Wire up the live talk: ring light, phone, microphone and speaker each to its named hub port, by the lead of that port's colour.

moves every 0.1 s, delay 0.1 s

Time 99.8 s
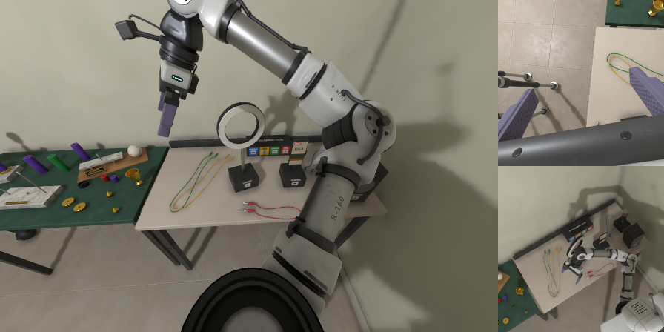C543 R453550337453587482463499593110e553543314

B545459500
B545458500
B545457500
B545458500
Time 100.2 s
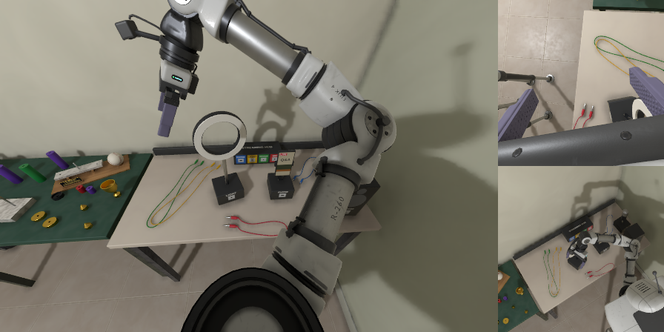C543 R453550337453587482463500593110e553543314

B544459500
B542462500
B538464501
B535468501
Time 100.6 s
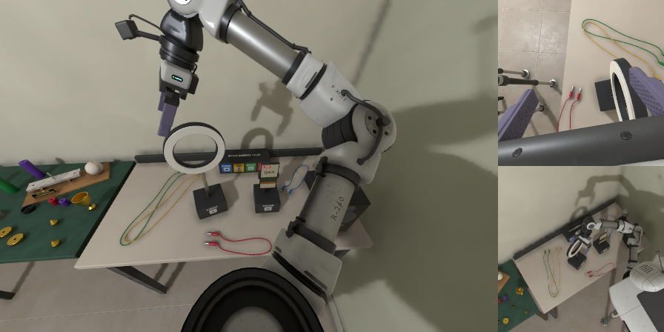C543 R453550337453587482463500593110e553543314

B530471500
B526476499
B521481500
B515486500
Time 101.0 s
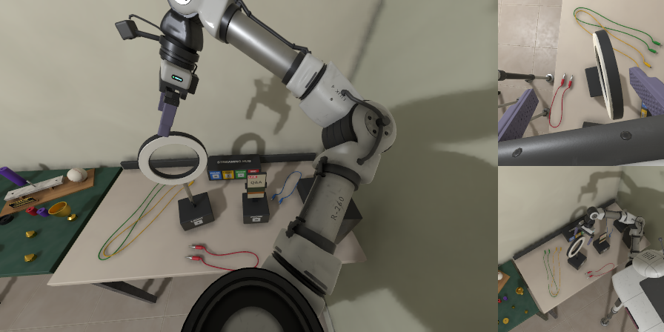C543 R453550337453586482463500593110e551543313

B509492500
hold
hold
hold
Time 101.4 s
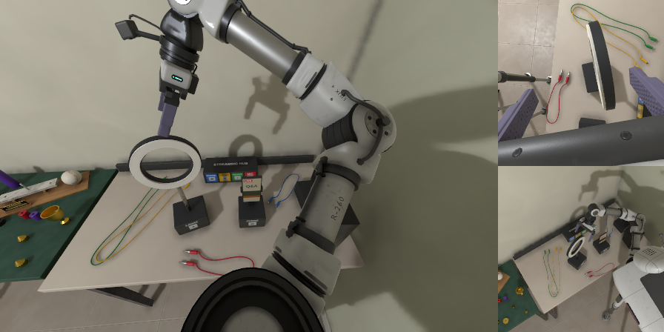C543 R453550337453586482463500593110e553543314

hold
hold
hold
hold
R495507506500500500460e494510509
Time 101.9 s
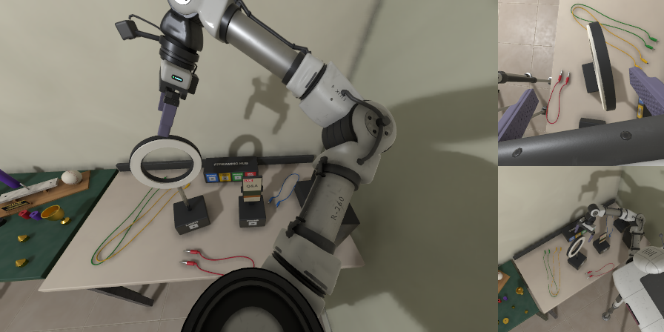C543 R453550337453587482463500593110e553543314

R490515513500500500460e489519517
R486522513500500500460
R483527508
R483529501500500500466
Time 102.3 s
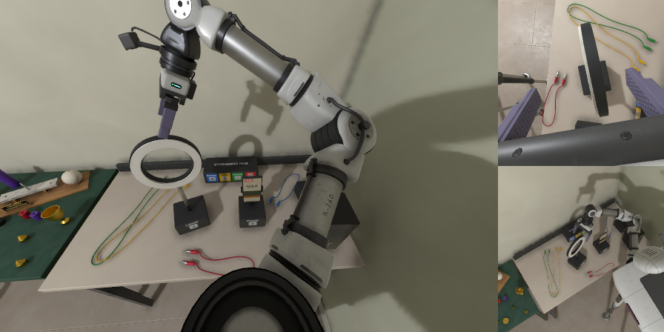C543 R450556340453587482463500593094e550549319

R484529498
R486525497e498508504
R489520497
R495510497
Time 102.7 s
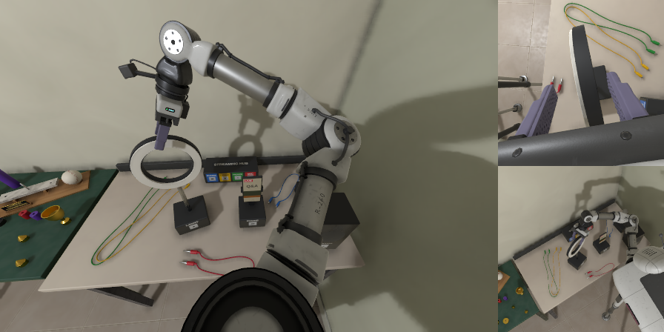C543 R442568340453587481463500593060e548555322

R499503499
hold
R500500500500500500460
R500500500500500500460
R500500500500500500460
hold
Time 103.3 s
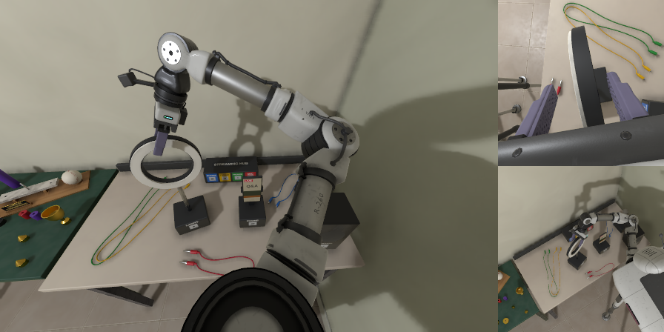C543 R441571340453587482463500593060e547556323

hold
R500500500500500500460
R500500500500500500465
hold
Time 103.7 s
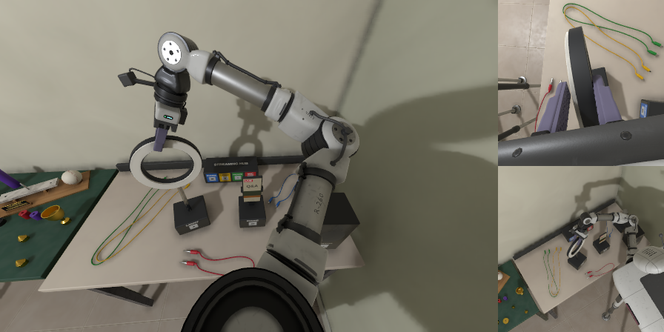C543 R441571340453586482463500593023e547555323

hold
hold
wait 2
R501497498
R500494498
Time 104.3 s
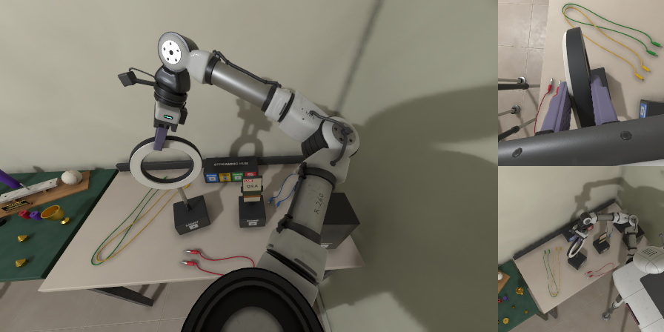C543 R441571340453586482463499593023e548555323

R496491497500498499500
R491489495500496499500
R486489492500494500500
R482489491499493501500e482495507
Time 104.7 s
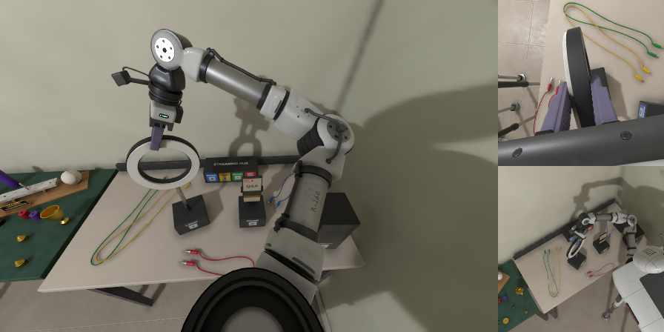C543 R438570339456588481459499591023e543554324

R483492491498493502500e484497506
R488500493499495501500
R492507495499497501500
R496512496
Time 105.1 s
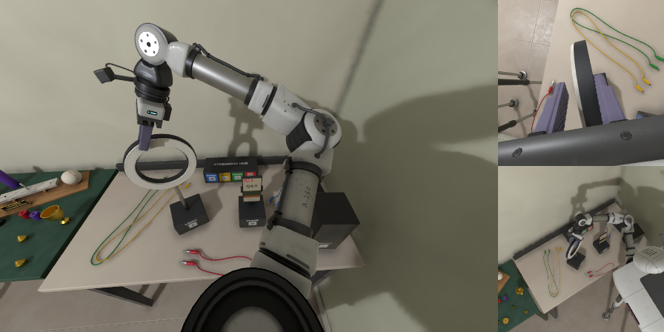C543 R433569337456587478453499588023e539553326

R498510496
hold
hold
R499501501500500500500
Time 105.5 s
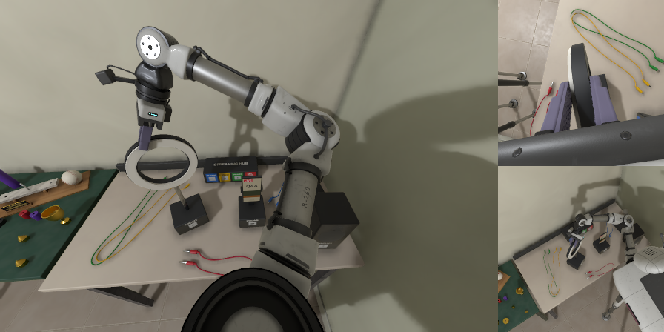C543 R433569338455587477453499588023e538554327

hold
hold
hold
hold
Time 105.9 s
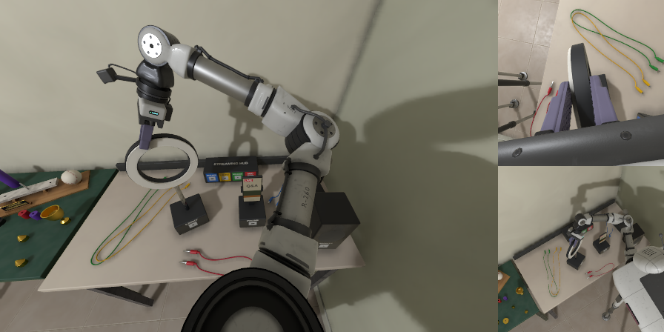C543 R433569338455586477453499588023e538554326

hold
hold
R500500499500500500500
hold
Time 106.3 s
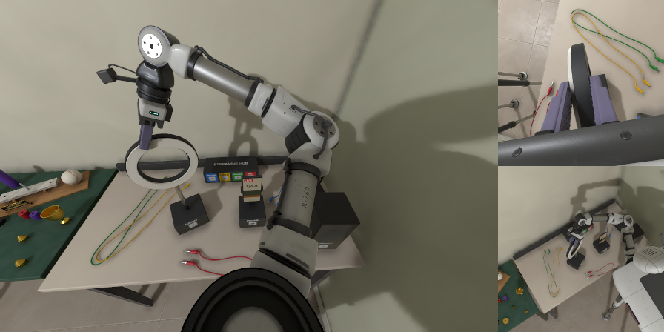C543 R433569338455586477453499588023e539554326

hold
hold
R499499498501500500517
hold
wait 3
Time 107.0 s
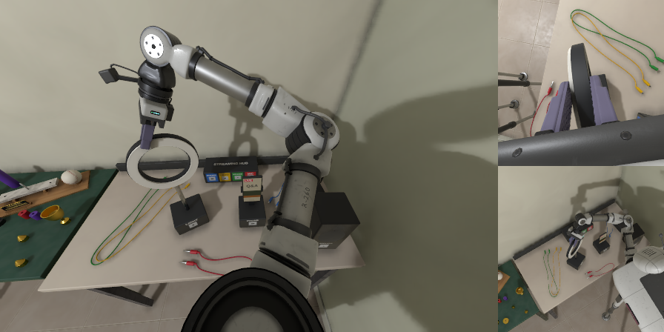C543 R433569339455586476453500588023e539555326

R499500499
hold
R503504500499499499500
R506508499
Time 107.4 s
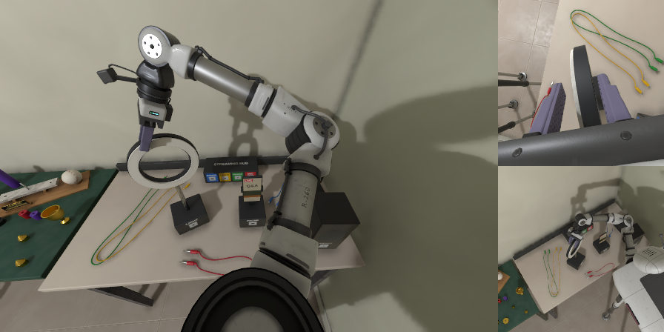C543 R433569338455586477453499588040e539555327

R510508501499499499500
R513504504
R510501504
hold
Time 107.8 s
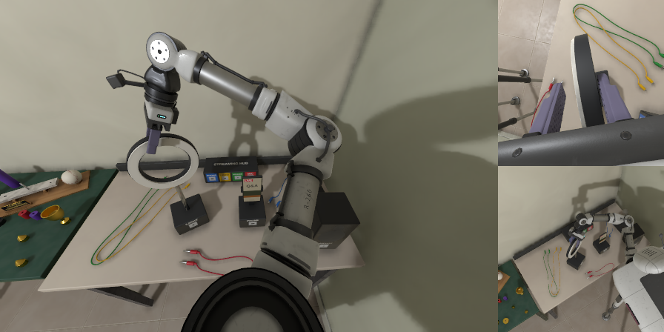C543 R438571339456587475452501588040e542557326

hold
R500500500500500500460
hold
hold
hold
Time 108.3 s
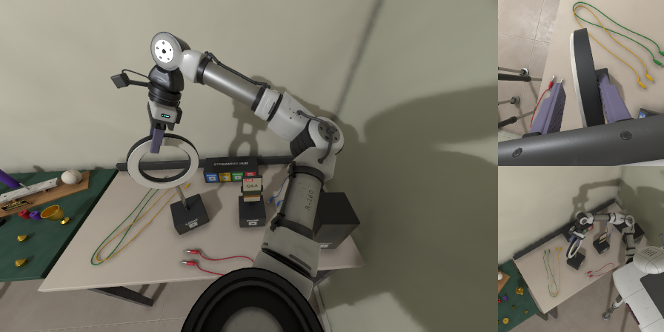C543 R438571339456587475452501588040e542557326

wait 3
R501501498499499499500
hold
hold
R501497498
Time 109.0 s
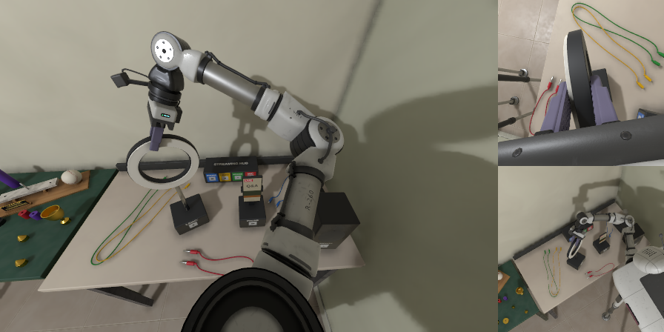C543 R438571340456586476452500588023e542557326

R501494498
R498491496
R495488494e493489500
R490488491
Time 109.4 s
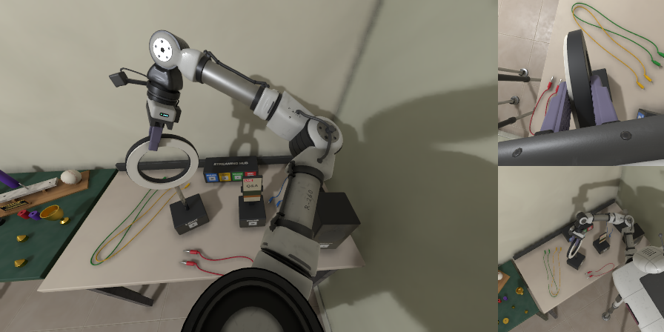C544 R437571339457587476452500588023e541556326

R487488489
R488491489
R491494491
R495500493
